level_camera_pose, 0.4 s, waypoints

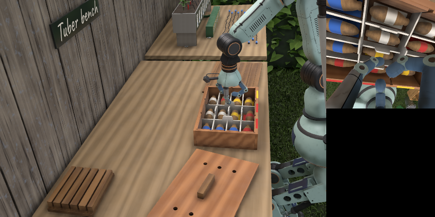R 207 737 1288, 2 100 8, 47 -8 88, 9, tips 0 0 147, 17 9 109, -16 9 108. Base. Camera 846, -4 50 86, 100 9 0
R552684572502600508547492588009t500500500i500500500m500500500 B500500500

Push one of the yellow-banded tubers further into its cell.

R553696569503599513547487587010t500501500
